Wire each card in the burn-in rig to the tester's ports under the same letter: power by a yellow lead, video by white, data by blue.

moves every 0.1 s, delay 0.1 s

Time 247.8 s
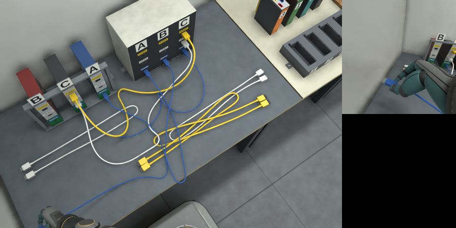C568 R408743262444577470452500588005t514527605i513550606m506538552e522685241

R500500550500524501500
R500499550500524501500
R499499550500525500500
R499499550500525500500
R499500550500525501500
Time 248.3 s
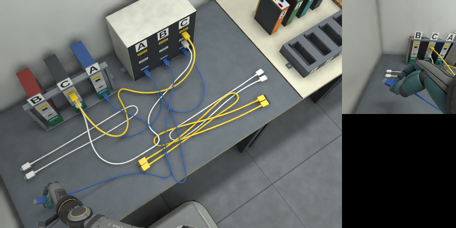C568 R407743282436576489483501599005t514527605i513550606m506538552e515684241

R499500550500524501500
R499499550500524501500
R499499550500524500500
R498499550500524500500
R498500550500524501500t501514496i503485494
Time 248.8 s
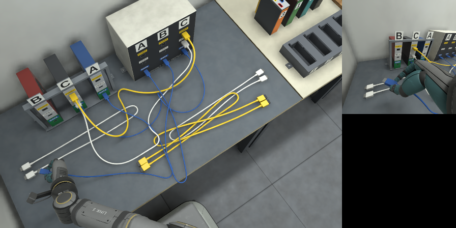C568 R407743303436576510516501599005t514527605i513550606m506538552e505684249

R498500550501525501500
R499501549501525501500
R498504546501524500500i501485494
R498508543500524500500
R498517537500524500500t502515495
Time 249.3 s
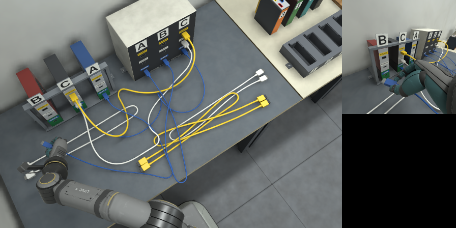C568 R406743323442576531548501588005t514526605i515549605m506538552e494689261

R498526530500524501500
R499536523501524501500
R498542518501524501500
R498545516501522500500
R497544516500518500500
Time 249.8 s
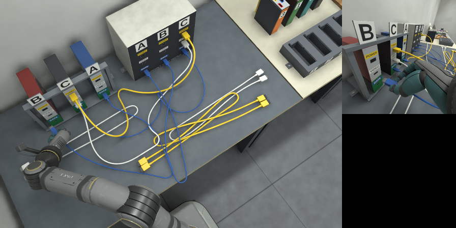C568 R405753335455575548574501567005t514526605i513549605m506538552e480698270

R496538516500513500500
R495530516500508500500
R494520514
R495511511
hold
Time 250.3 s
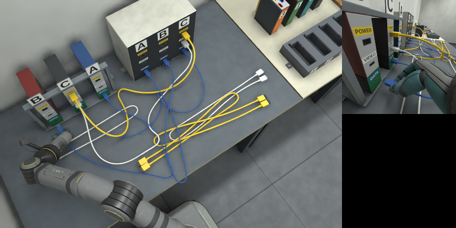C568 R404768342465575556585501552005t515526605i513549605m506538552e469711275

R499501503
R500500501500500501500
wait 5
R501499500
hold
hold
